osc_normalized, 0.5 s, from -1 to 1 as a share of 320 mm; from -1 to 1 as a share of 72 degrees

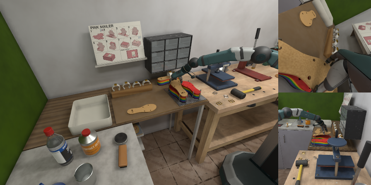R 580 -609 1021, -14 -35 -93, 92 -38 0, 61, tips 15 -6 124, 15 94 126, 7 45 63. Base. Camera 1137 271 1581, -21 -81 -54, -95 29 -6

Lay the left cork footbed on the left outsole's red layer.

[-0.001, -0.002, -0.100, -0.003, 0.000, 0.002, 0.04, 0.000, 0.000, 0.000, 0.000, 0.000, 0.000, 0.000, 0.000, 0.000, 0.000, 0.000, 0.000]
